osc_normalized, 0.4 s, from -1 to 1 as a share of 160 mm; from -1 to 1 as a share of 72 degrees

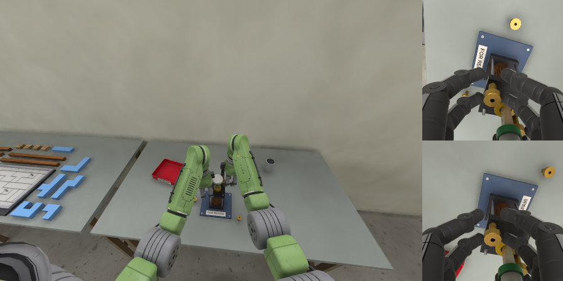R 595 -29 177, -2 12 -99, -97 -24 -1, 19, tips 18 -18 147, 18 17 147, -18 19 147, -18 -19 147. L 525 67 176, 3 -12 -99, 97 24 0, 19, tips 18 17 147, 18 -17 147, -18 -19 147, -18 19 147. Base. Camera 119 8 845, 76 7 -64, 10 -100 0

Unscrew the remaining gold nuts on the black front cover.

[0.045, 0.027, 0.001, 0.001, 0.004, 0.363, 1.00, 0.000, 0.052, -0.021, 0.000, -0.075, -0.034, 0.000, -0.079, -0.031, 0.000, 0.068, -0.035, -0.047, -0.022, -0.004, 0.000, -0.002, 0.369, 1.00, 0.000, -0.048, -0.027, 0.000, 0.081, -0.032, 0.000, 0.083, -0.033, 0.000, -0.084, -0.033, 0.000, 0.000, 0.000]
